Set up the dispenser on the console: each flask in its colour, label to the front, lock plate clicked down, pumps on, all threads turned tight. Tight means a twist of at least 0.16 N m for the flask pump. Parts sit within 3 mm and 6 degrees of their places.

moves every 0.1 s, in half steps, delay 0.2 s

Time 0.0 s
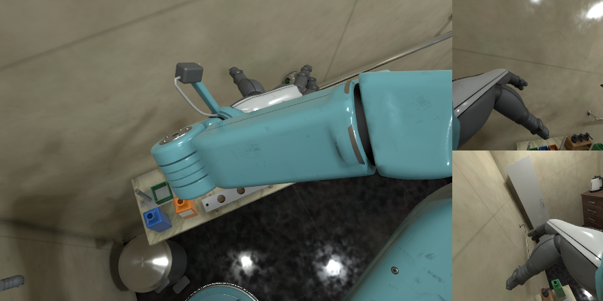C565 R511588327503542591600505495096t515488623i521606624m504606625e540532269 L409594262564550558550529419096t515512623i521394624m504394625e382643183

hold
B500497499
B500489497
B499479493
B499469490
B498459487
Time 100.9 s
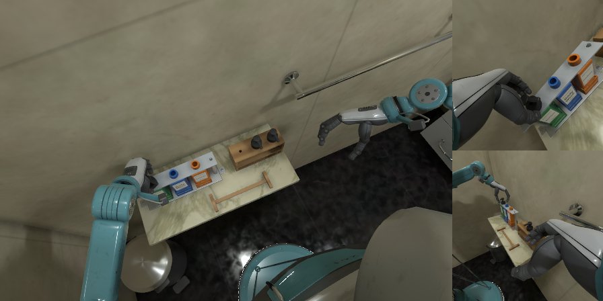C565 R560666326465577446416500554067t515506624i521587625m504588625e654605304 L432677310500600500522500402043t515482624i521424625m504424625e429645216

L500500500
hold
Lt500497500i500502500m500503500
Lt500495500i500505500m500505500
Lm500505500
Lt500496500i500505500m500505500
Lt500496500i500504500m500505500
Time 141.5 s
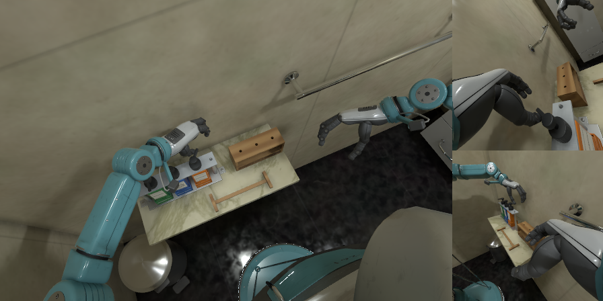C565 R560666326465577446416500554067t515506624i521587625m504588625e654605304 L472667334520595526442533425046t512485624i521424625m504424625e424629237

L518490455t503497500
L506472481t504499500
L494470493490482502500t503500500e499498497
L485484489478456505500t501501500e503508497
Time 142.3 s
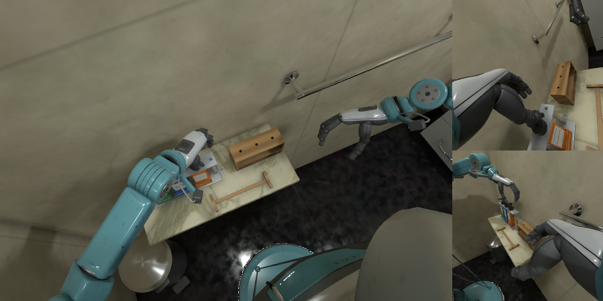C565 R560666326465577446416500554067t515506624i521587625m504588625e654605304 L469664323506599513475514404042t516482624i521424625m504424625e422630232

L482510505482458507500
L494504504492482503500
L500500500497496501500
hold
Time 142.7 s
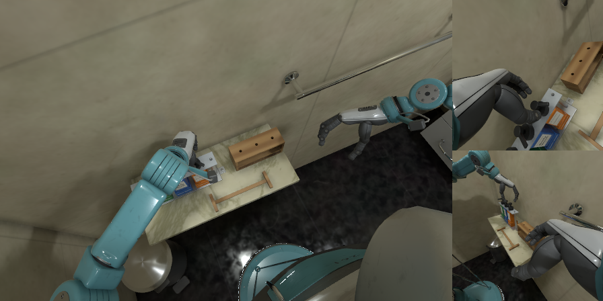C565 R560666326465577446416500554067t515506624i521587625m504588625e654605304 L464666323500600501506501400043t516482624i521424625m504424625e426631238

L500500500
hold
L499510502500494500500
L497522501500482500500
L498538499500484500500
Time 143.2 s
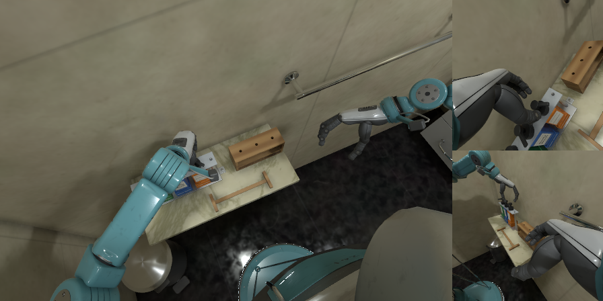C565 R560666326465577446416500554067t515506624i521587625m504588625e654605304 L464666323500600500506500400043t516482624i521424625m504424625e426631239

L501550498500492500500
L500546500
L500534500
L500518500
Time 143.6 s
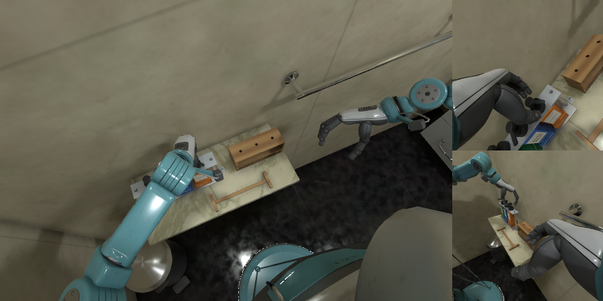C565 R560666326465577446416500554067t515506624i521587625m504588625e654605304 L464675323500600500515500401043t516482624i521424625m504424625e428636237

hold
hold
Lt500499500m500501500
Lt500495500i500504500m500505500
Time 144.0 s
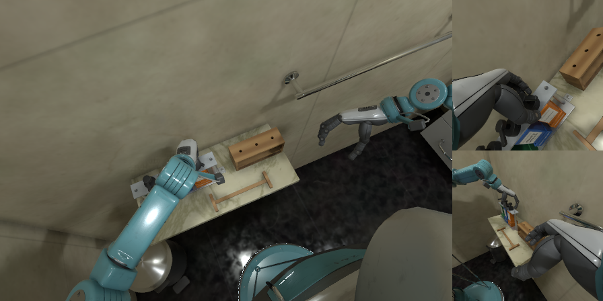C565 R560666326465577446416500554067t515506624i521587625m504588625e654605304 L464678323500600500515500401042t516481624i521424625m504424625e429637237

hold
Lt499496500i500504500m500505500
Lt499496500i500504500m500505500
Lt500496500i500504500m500505500
Lt500501500i500504500m500505500
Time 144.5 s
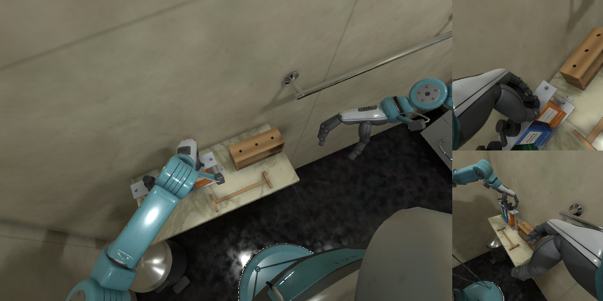C565 R560666326465577446416500554067t515506624i521587625m504588625e654605304 L464678323500600500515500401031t515476624i521430625m504431625e429637237

Li500504500m500501500
Li500502500
Lt500491498i500502499m500502499
Lt501482496i499508498m500506498
Lt501482496i499509497
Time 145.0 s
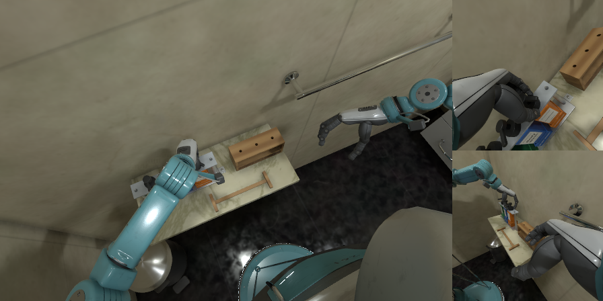C565 R560666326465577446416500554067t515506624i521587625m504588625e654605304 L464678323500600500515500401028t515476624i521433625m504433625e429637237

L500500500500502500500i499510497m500507498
L500500500500524500500t501484496i500511497
L500500500500556500500t501483496
L501500498500576500500t501482495i500511497
